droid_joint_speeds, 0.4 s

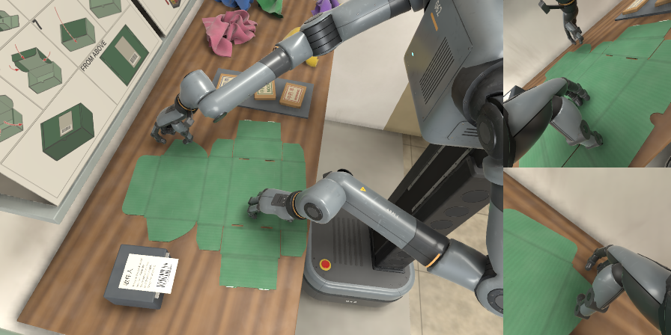R joints 54 9 -56 47 26 -54 60, 712 -15 32, -8 8 -99, 99 -8 -9, 31, tips 17 14 115, 27 78 114, 6 44 74, -13 40 67. L joints -21 36 -28 127 12 -54 21, 394 179 18, -2 -8 -100, -95 31 0, 71, tips 17 -3 124, 28 -91 125, 6 -89 123, -17 -91 121. Torso joints 697. Base. Camera 424 581 808, 5 -56 -83, -99 -11 2

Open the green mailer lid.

[0.04, -0.14, -0.05, -0.32, 0.01, 0.17, 0.00, 0.66, -0.002, -0.016, -0.008, -0.001, 0.013, -0.006, 0.000, 0.000, 0.003, 0.000, 0.000, 0.002, 0.00, 0.00, 0.00, 0.00, 0.00, 0.00, 0.00, 0.23, 0.000, 0.000, 0.000, 0.000, 0.000, 0.000, 0.000, -0.005, 0.004, 0.000, 0.000, 0.000, -0.001, 0.000, 0.000, 0.000]
